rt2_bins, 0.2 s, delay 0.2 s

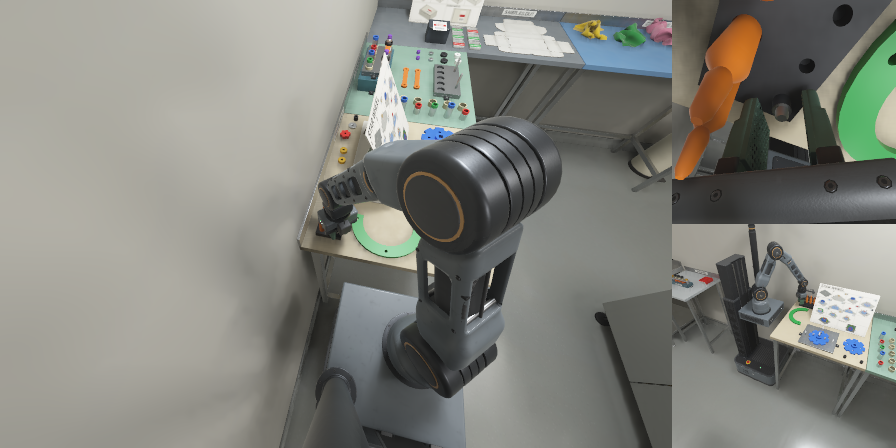R 325 244 38, 0 0 -100, 64 -77 0, 31. Base. Head 12 60. Camera 5 181 641, 49 10 -87, 21 -98 0

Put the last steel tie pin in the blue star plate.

0 128 128 128 128 128 128 255 128 128 128 128 128
